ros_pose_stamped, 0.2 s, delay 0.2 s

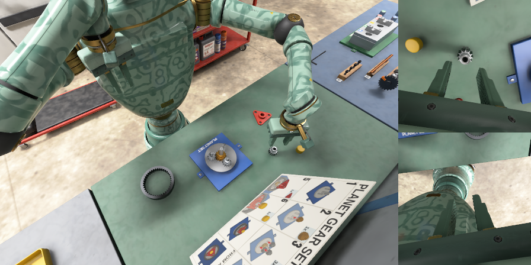R 242 -136 324, 0 0 -100, 19 -98 0, 27. L 550 244 81, 0 1 -100, -50 -87 -1, 42. Base. Camera 703 -162 690, -48 27 -84, 54 84 -4
right_pose: {position: {x: 0.2423, y: -0.1355, z: 0.3241}, orientation: {x: -0.996, y: -0.094, z: -0.002, w: 0.001}}
right_gripper: {position: 0.0272}
left_pose: {position: {x: 0.5499, y: 0.2442, z: 0.0807}, orientation: {x: -0.966, y: 0.257, z: 0.004, w: 0.006}}
left_gripper: {position: 0.0416}
base: {forward: 0.0000, left: 0.0000, turn_left: 0.000}

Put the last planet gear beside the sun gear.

right_pose: {position: {x: 0.2416, y: -0.1357, z: 0.3239}, orientation: {x: -0.996, y: -0.094, z: -0.001, w: 0.000}}
left_pose: {position: {x: 0.5501, y: 0.2441, z: 0.0685}, orientation: {x: -0.966, y: 0.257, z: 0.004, w: 0.006}}
